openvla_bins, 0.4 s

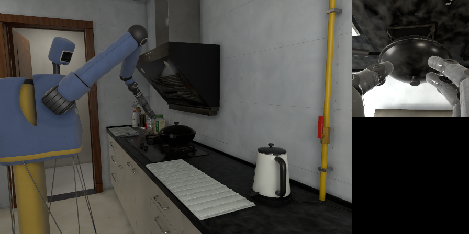R -175 -8 1832, 53 81 24, -26 -11 96, 58, tips 0 -41 177, 15 39 178, -15 39 178. Base. Camera 496, -2 -99 -12

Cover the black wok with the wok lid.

128 128 127 128 128 127 97 128 128 128 128 128 128 128 128 128 128 128 128
